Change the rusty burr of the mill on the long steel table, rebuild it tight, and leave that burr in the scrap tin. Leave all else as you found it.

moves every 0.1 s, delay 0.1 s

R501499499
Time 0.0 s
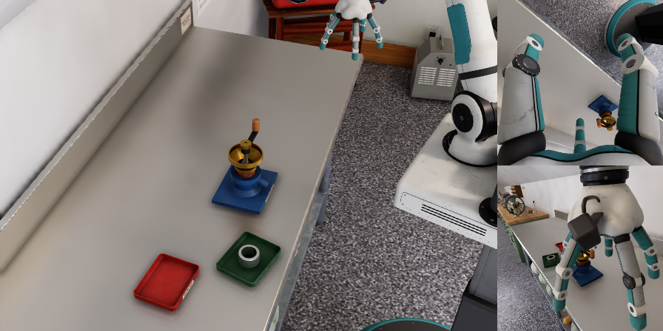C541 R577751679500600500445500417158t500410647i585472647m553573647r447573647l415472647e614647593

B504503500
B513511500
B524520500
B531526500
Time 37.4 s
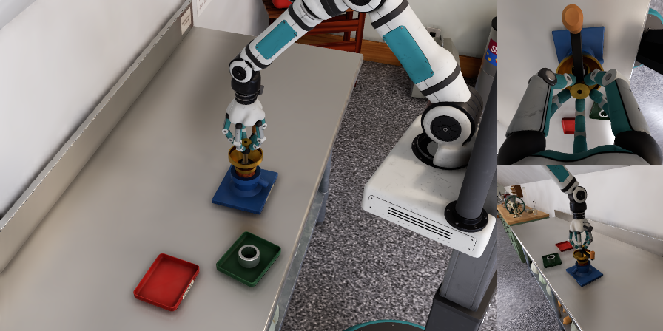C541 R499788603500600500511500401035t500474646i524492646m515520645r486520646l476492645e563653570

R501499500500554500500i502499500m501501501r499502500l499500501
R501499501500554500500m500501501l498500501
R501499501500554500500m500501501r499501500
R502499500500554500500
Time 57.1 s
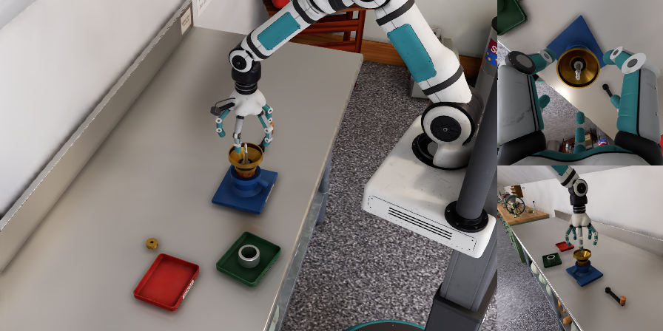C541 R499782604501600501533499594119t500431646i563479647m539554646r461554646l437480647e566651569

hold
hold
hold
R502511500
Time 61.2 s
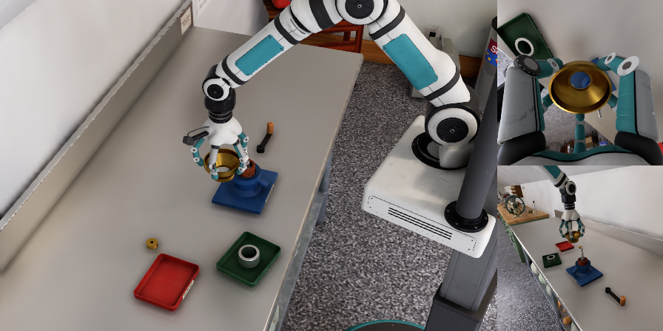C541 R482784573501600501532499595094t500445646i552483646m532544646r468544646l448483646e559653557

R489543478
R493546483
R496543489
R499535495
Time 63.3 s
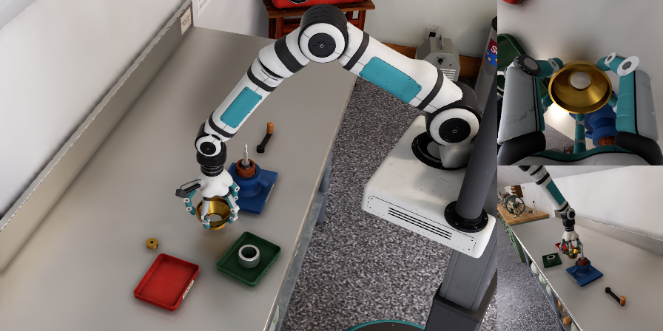C541 R477818564500600500531500595094t500445646i552483646m532544646r468544646l448483646e540675555

R502510500
hold
R501499500
hold
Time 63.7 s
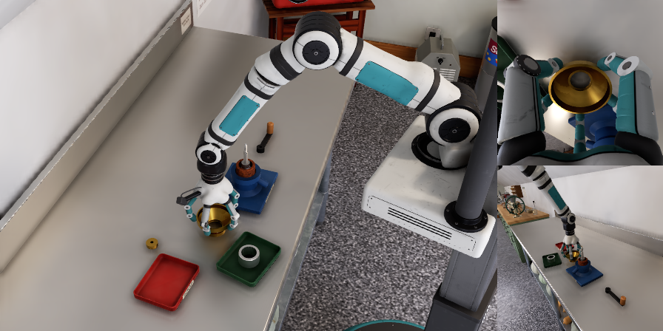C541 R477823564500600500531500595094t500445646i552483646m532544646r468544646l448483646e538678555

hold
Ri480506496m488485497r513484496l519506496
hold
Rt500507499i490503499m494492499r506492499l510503499
R502500501500499500500t500501500i500501500m500499500r499500500l500500501
Rt500499500i501500500m500501500l499500500
R502500500500500500500r500501500
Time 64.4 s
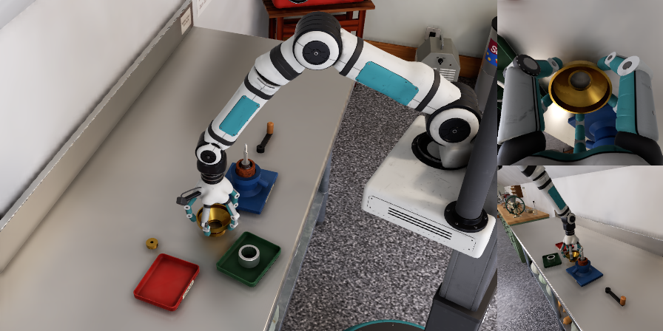C541 R477823564500600500531500595096t500444646i553483646m533545646r467545646l447483647e538679555

Rt500499500m500501500r500501500l499500500
Rt500499500i501500500m501501500
R501495500t500495500i505498500m503504500r497504500l495498500
R501486500t500495500i506498500m503504500r496505500l495498500
R501474501i504499500r497504500
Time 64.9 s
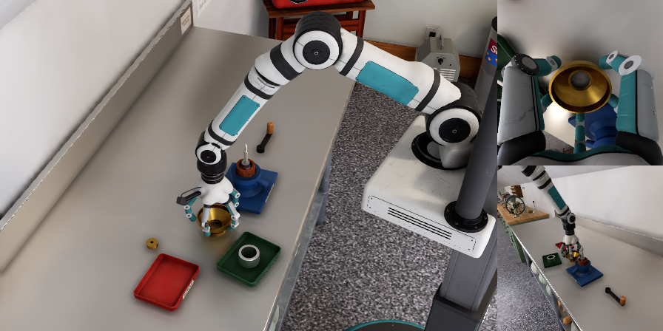C541 R477822564500600500531500595103t500440646i557482646m535548646r465548646l444482647e538678555

R502461502r499501500
R504452505
R506448509
R509450514
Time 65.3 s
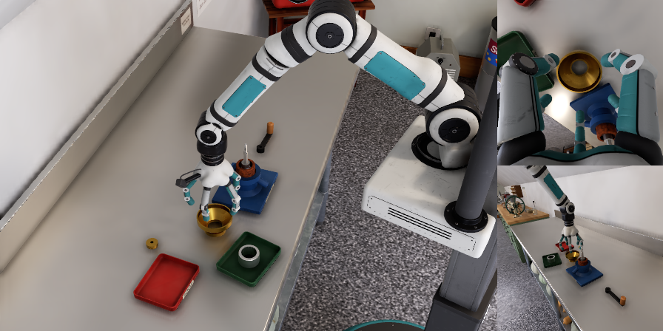C541 R478805565500600500531500595108t500438646i559481646m536550646r463550646l441481647e544668555

R512453520
R516458527
R520464533
R522471538
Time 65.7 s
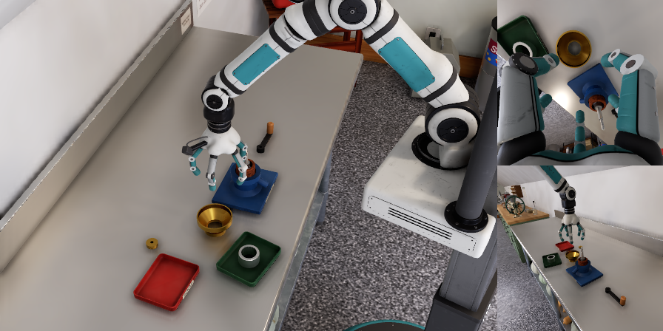C541 R483786575500600500531500595108t500438646i559481646m536550646r463550646l441481647e555656557

R524479541
R526487544
R527496545
R523503539
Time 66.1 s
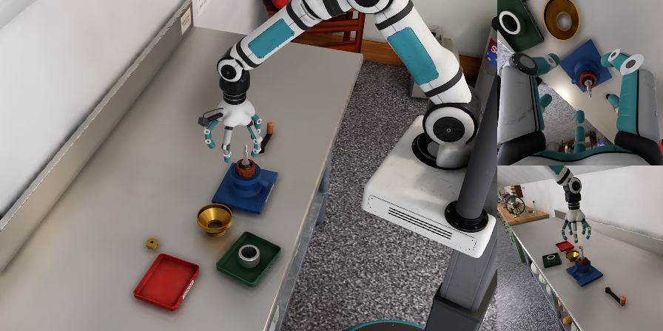C541 R493779593500600500531500595108t500438646i559481646m536550646r463550646l441481647e564650563

R517511528
R511511516
R505505507
R502500501
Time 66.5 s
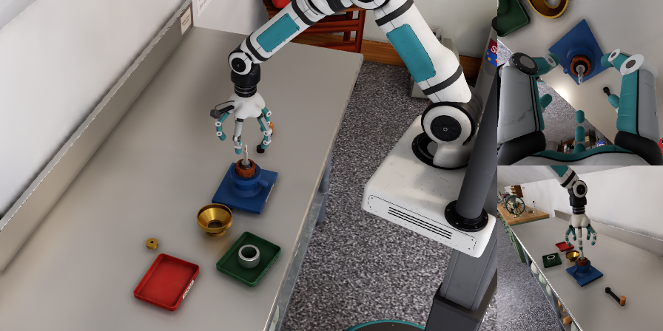C541 R499782603500600500531500595108t500438646i559481646m536550646r463550646l441481647e566651569

hold
hold
hold
R501512501
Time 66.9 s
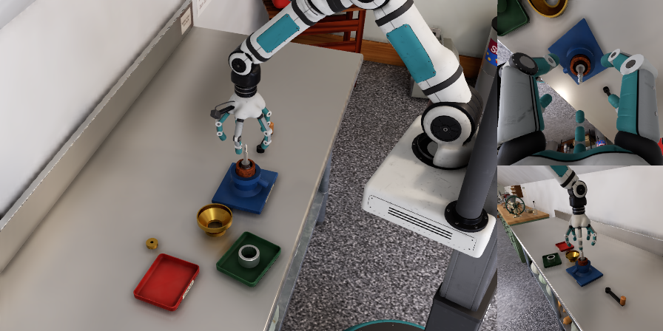C541 R499782603500600500531500595108t500438646i559481646m536550646r463550646l441481647e566651569

R501525501
R502535500
R502538500
R502539500
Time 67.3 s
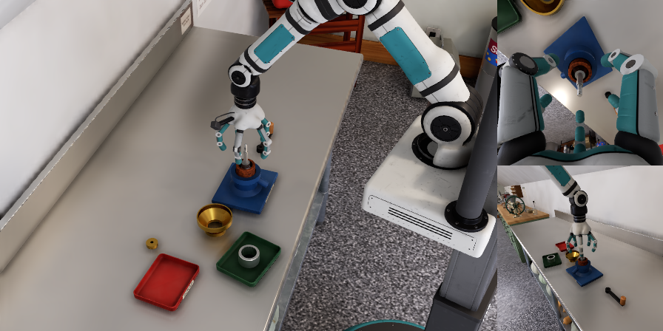C541 R499794603501600500531500595108t500438646i559481646m536550646r463550646l441481647e561655571

R502536500
R501527500
R501517500
R502507500
